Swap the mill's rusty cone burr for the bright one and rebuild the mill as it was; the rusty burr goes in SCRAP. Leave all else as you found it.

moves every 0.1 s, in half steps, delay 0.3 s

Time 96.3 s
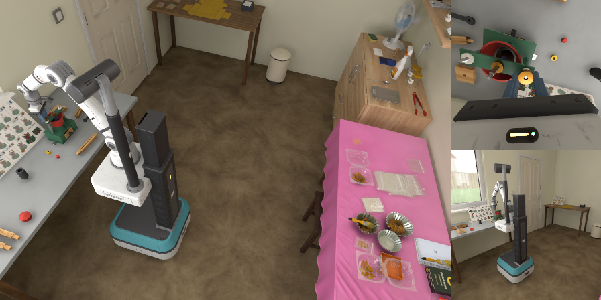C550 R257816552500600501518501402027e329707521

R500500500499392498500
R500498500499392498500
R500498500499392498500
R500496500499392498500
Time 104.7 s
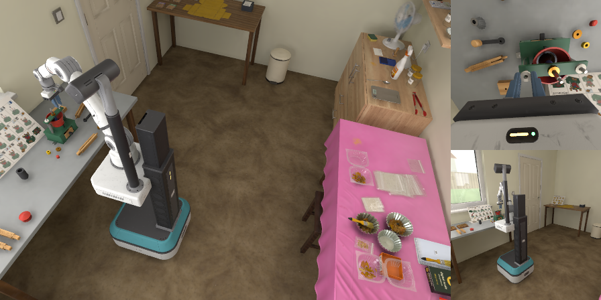C550 R267812582500600501474501404019e334709533

R604534533
R596550529
R587564527
R578576524
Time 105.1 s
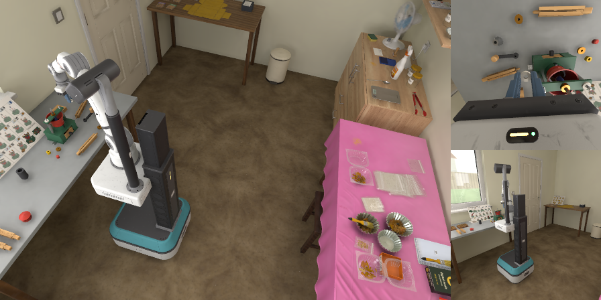C550 R287809588500600500474500404019e345703533

R568588522
R555598517
R541604512
R528608507
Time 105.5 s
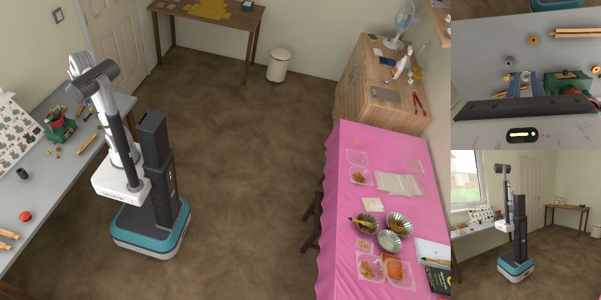C550 R306822594500600500473500404019e350703539

R516608505
R508596504
R504578502
R502552499
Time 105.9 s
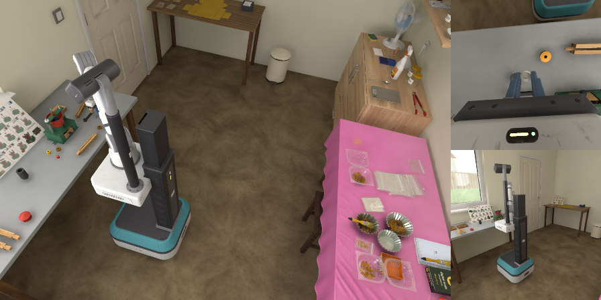C550 R315844597500600500474500404019e347711550

R500530500
R500512500
hold
hold
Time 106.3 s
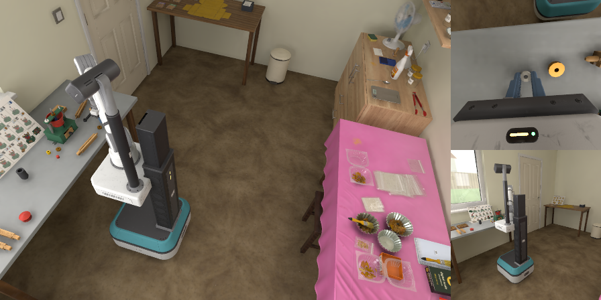C550 R316861598500600500473500404019e342721559

R500502500500500500517
hold
hold
hold
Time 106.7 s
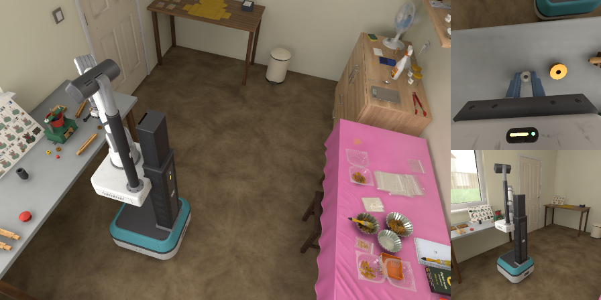C550 R316862598500600500474500404019e342722560

hold
hold
hold
hold
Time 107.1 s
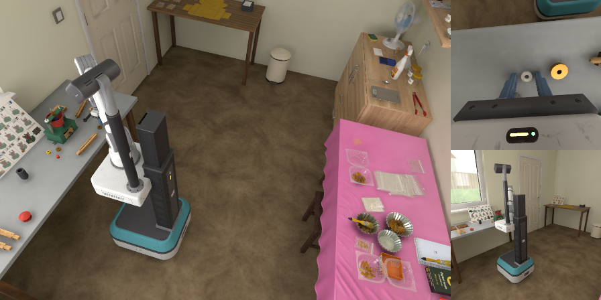C550 R316862598500600501474501404036e342722560

R500480497
R498456497
R494424495
R491404492
R482396486
R473398480
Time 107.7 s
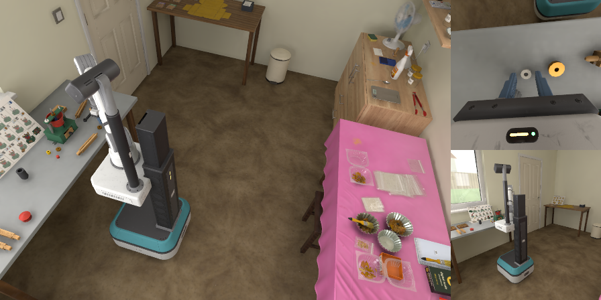C550 R316858598500600501474501404036e343719558

R461404471
R454408465
R445418459
R437426455
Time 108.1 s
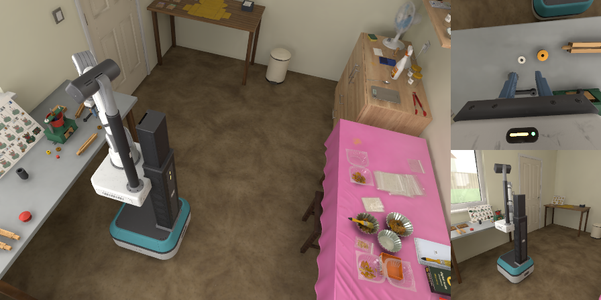C550 R312837595500600501474501404036e348708546

R430436450
R426444443
R422456441
R419464441
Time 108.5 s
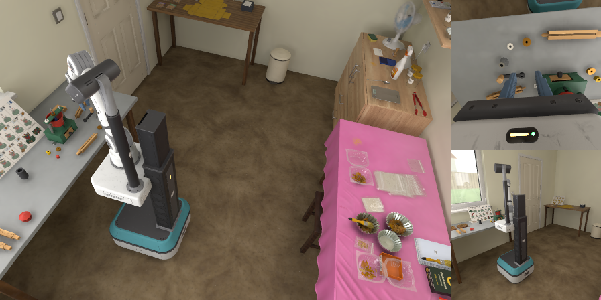C550 R301819586500600501473501404036e350701534

R415474439
R414482437
R414492434
R415500436
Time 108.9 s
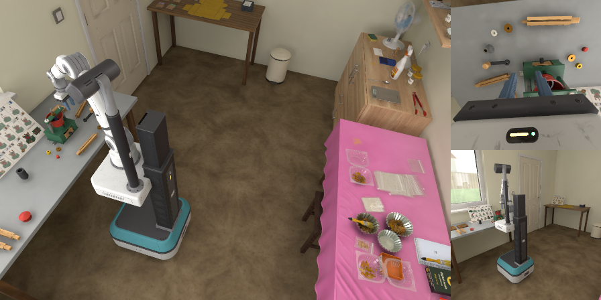C550 R285809574500600501474501404036e346699526

R418518439
R426534448
R455548466
R483552487
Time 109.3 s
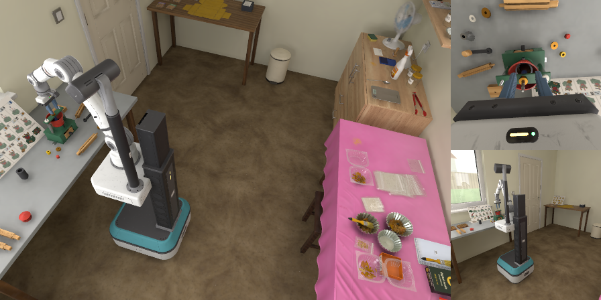C550 R267807560500600501474501404036e338702522

R500540500
R501526502
R502514499
hold
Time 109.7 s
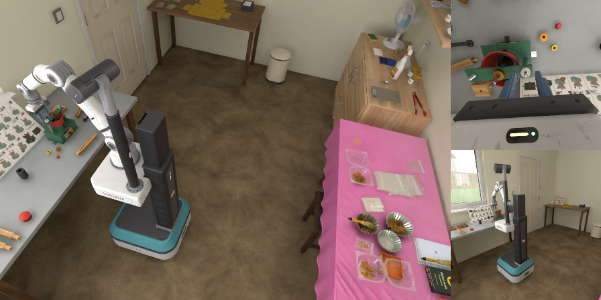C550 R256816552500600501474501404036e329708521

hold
R501500502500500500464
hold
hold
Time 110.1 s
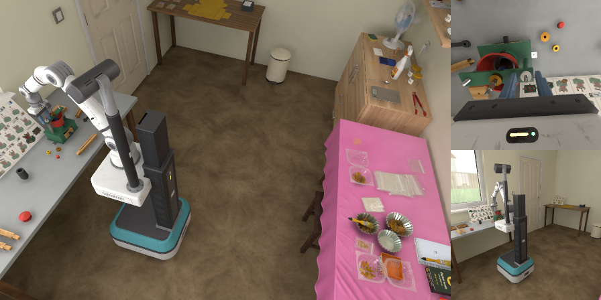C550 R257820552500600500474500404036e327709521

hold
R500500500
hold
hold
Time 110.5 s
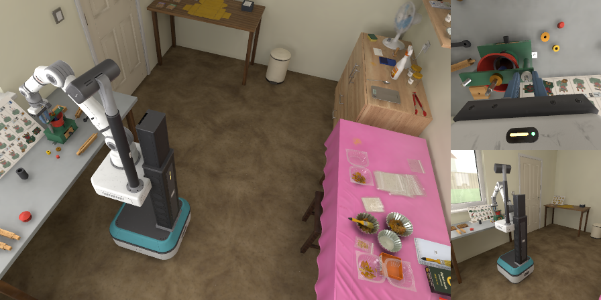C550 R257819552500600500474500404020e327709522

hold
R500478500
R504458499
R529450489
R558464477
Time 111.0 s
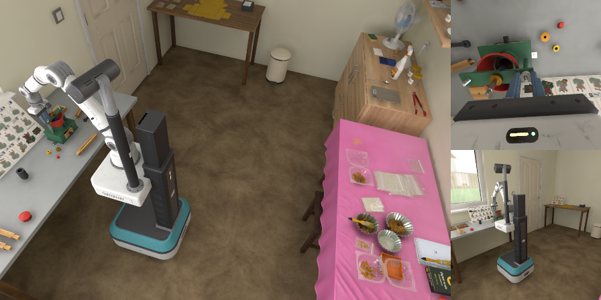C550 R257819552500600500474500404019e327709522

R576504471
R577548470
R561582475
R547596480
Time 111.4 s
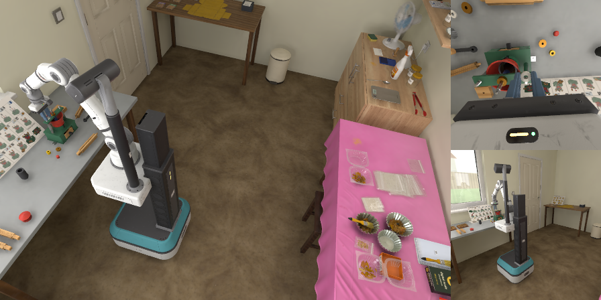C550 R265811549499600501474500404019e335703518

R535604487
R526608491
R515610494
R509608496
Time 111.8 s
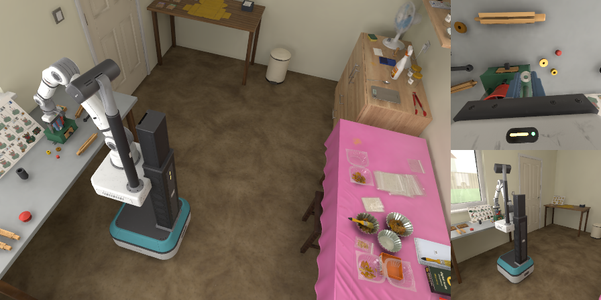C550 R277829545500600500473500404019e337702518

R506598498
R504582499
R500554500
R500530500
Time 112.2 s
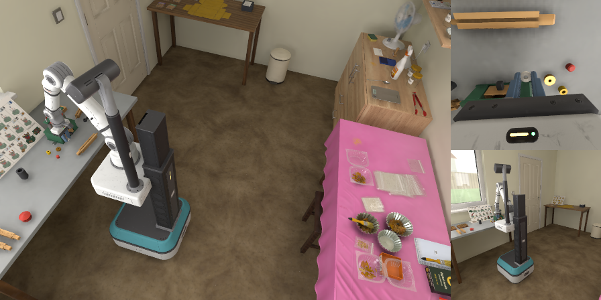C550 R280852543500600500474500404019e325711523

R500512500
hold
hold
R500502500499500498517
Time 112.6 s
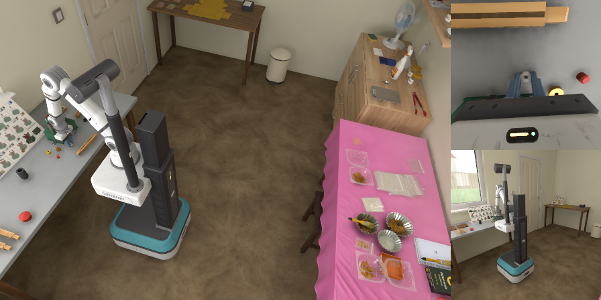C550 R280862543500600500474500404020e317719527

hold
hold
hold
hold
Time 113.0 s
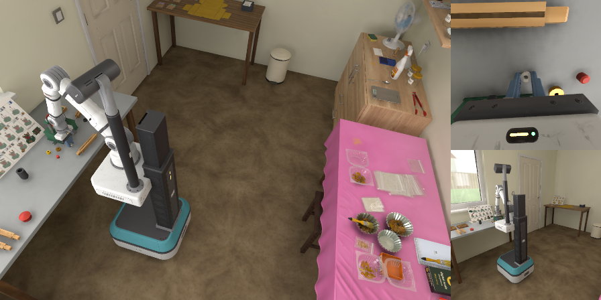C550 R280862543500600500474500404019e317719527

hold
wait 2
R501482502
R500456503
R500422503
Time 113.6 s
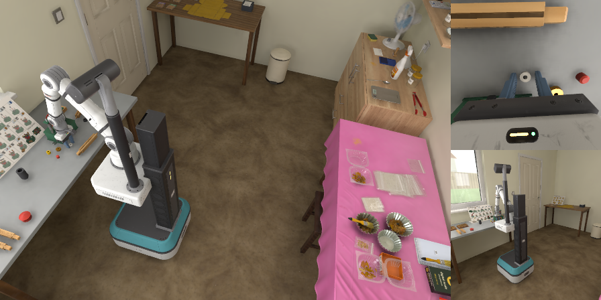C550 R280862543500600500474500404036e317719527

R500402503
R495392506
R492390509
R488392514
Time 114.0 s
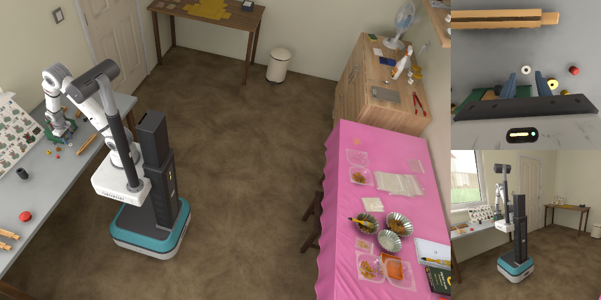C550 R280851544500600500474500404036e322714525

R484394519
R479396525
R474398532
R465406541
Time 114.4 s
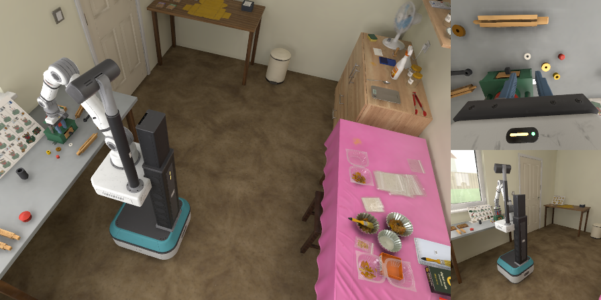C550 R278828546500600500474500404036e335703519

R458418551
R446442565
R442472570
R454524556
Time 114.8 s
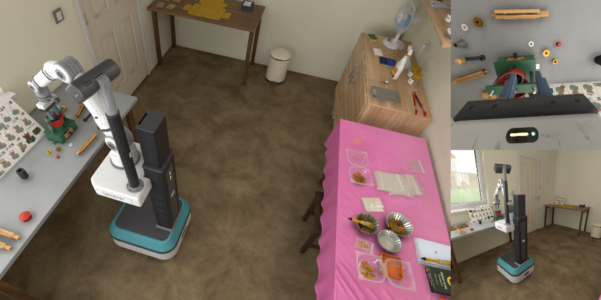C550 R272807553500600500474500404036e342699518

R472570533
R488580514
R496566505
R502544499
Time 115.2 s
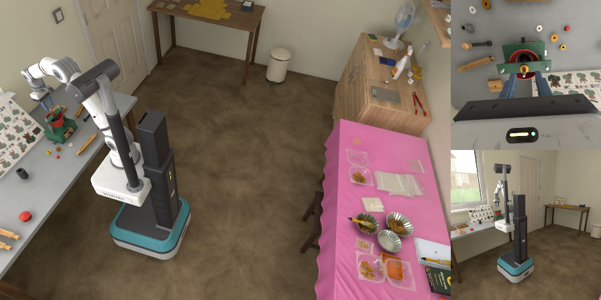C550 R262805566501600500473500404036e335704524

R502528499
R500514500
R500504500
hold
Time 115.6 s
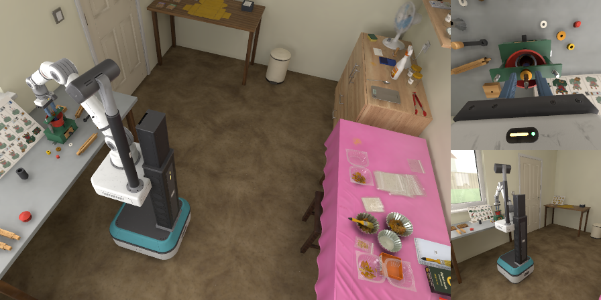C550 R261818567501600500474500404036e329710528

R502498499501500502464
hold
R500500500
hold
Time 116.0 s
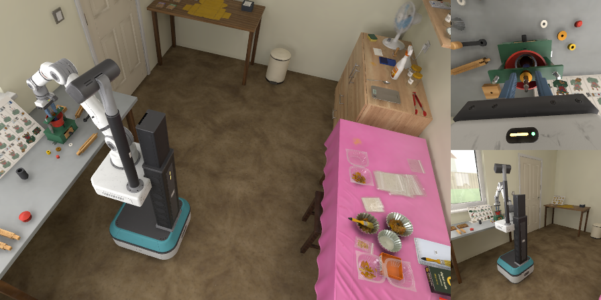C550 R261819567500600500474500404036e329710528

hold
hold
hold
hold
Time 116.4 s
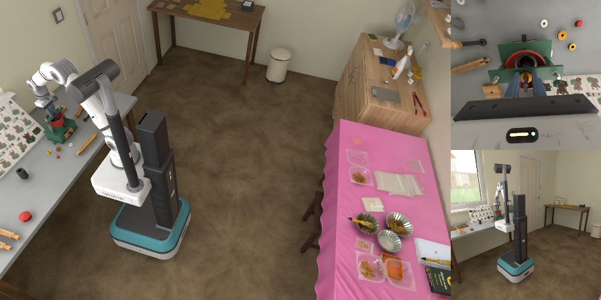C550 R261819567500600500474500404022e329710528

R500478500
R500454500
R500428500
R502414496
R511412482
R521422462
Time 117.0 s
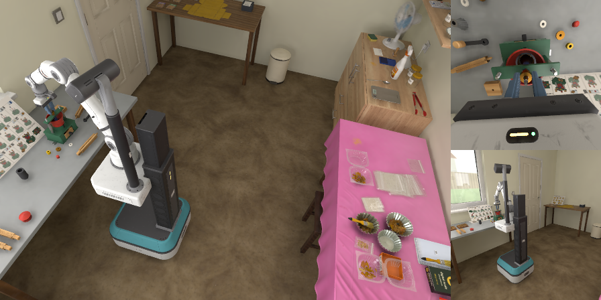C550 R261813567500600500474500404022e331708527

R537458435
R547496415
R549530409499500498500
R549552414
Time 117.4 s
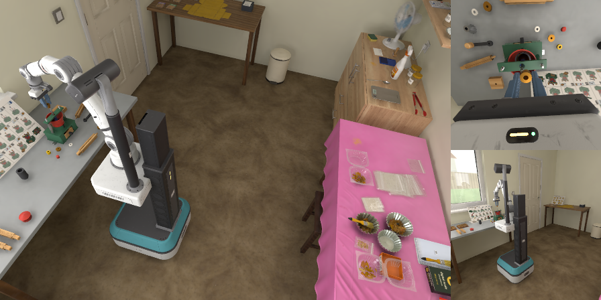C550 R264796561499600501473501404022e338702522

R542572426
R535584437
R528594450
R522602459
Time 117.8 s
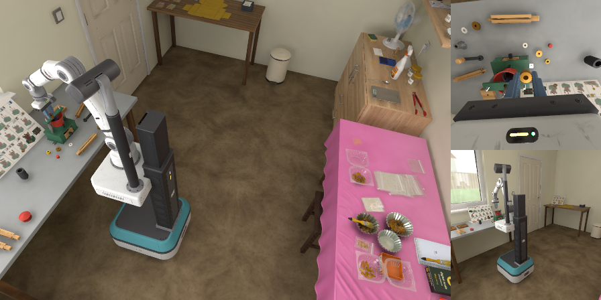C550 R274803543500600501473501404022e347696513

R517606470
R515608476
R511610484
R506608491
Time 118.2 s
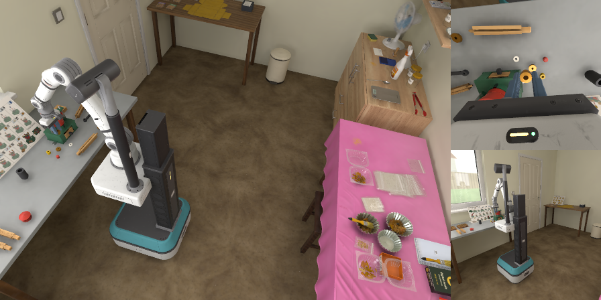C550 R280824533500600500473500404022e342698512

R502598496
R500582497
R502556499
R500532500
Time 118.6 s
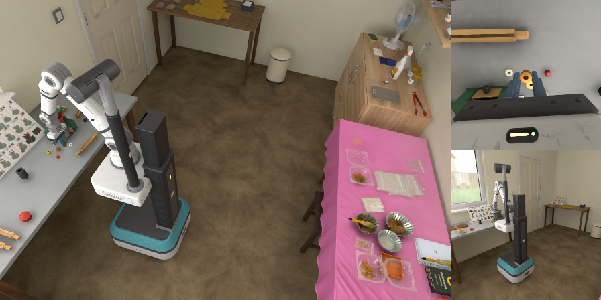C550 R282847530500600500473500404022e328707515

R500512500
R500504500
hold
hold
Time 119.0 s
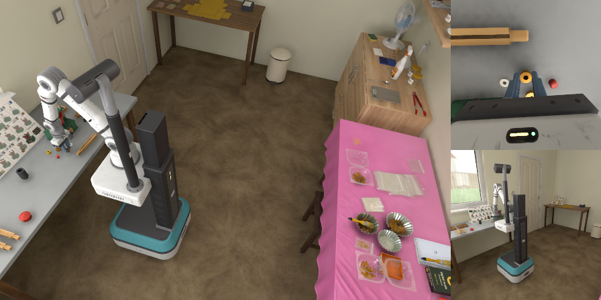C550 R282858530500600500473500404022e319714518

R500502500500500500514
hold
hold
hold
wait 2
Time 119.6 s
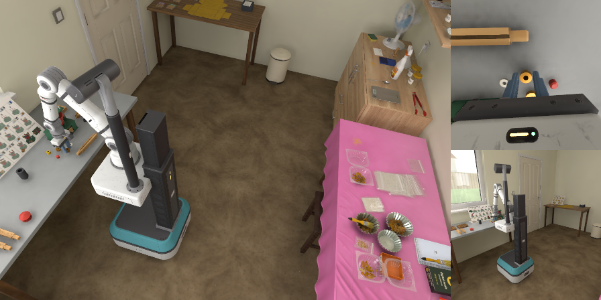C550 R282858530500600500473500404032e318715518

R500478500500500500509
R500454500
R500424503500498500500
R498404507500494500500
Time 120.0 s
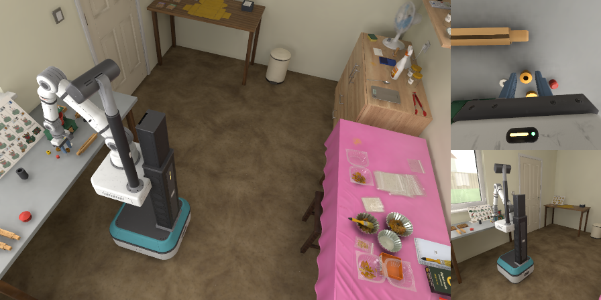C550 R282858530500600500473500404036e318715518

R496394511500488500500
R492392516500482500500
R487394522500472500500
R483398530500464500500
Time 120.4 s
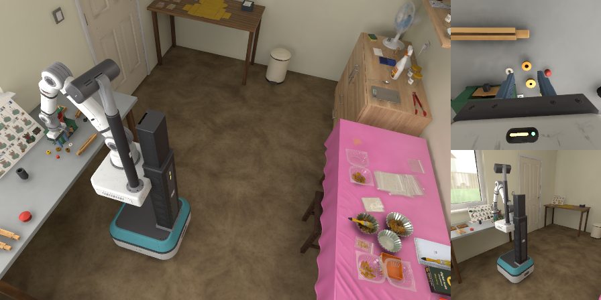C550 R281841531500600500476500403045e328706515

R479402538499452498500
R473406547499442498500
R467416559500428500500
R461428569500416500500
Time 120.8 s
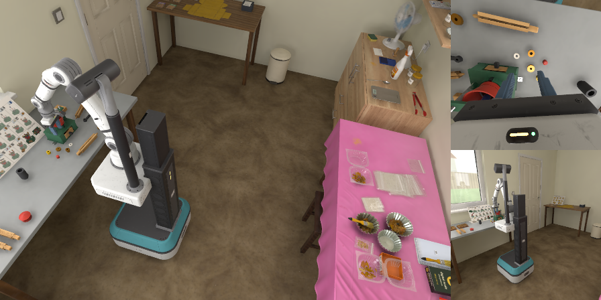C550 R278819536500600500499500400045e342698512

R456448578500406500500
R453466585500400500500
R453494585500398500500
R458522578501406502500
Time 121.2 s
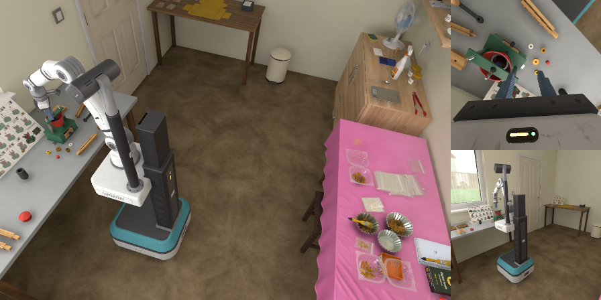C550 R271801549500600500551500414045e345697514

R471562551501436502500
R487588522501470502500
R498586504
R503566500
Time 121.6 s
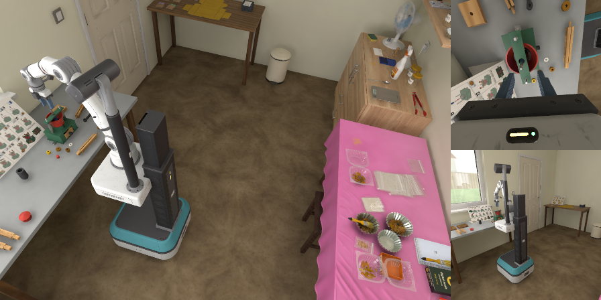C550 R261802565500600500594500466045e336704523

R502544499
R500526500500500500460
R500514500500500500460
R500504500500500500460
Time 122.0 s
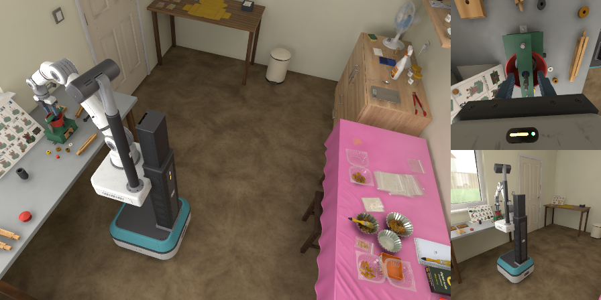C550 R261819567500600500596500473045e329709528

R502498499500500500462
hold
hold
hold
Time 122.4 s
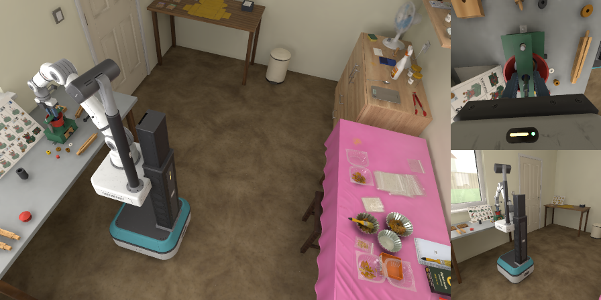C550 R261821567500600500596500473030e328711529

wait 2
R500480500
R500458500
R500432500
R504420499
R520418500
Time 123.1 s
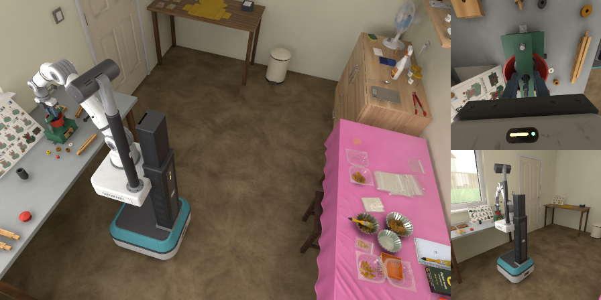C550 R261820567500600500596500473030e329710528

R541430502
R569464506
R590504508
R592542509
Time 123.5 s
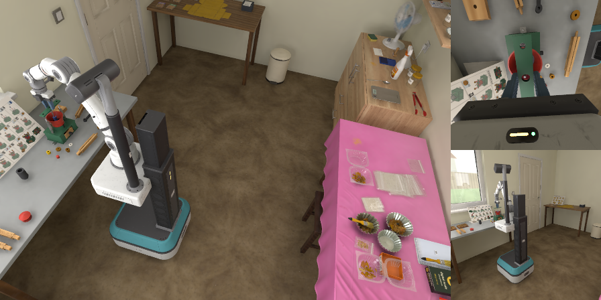C550 R262805567500600500596500473030e335705525

R580564508
R566580506
R555588504
R544594502
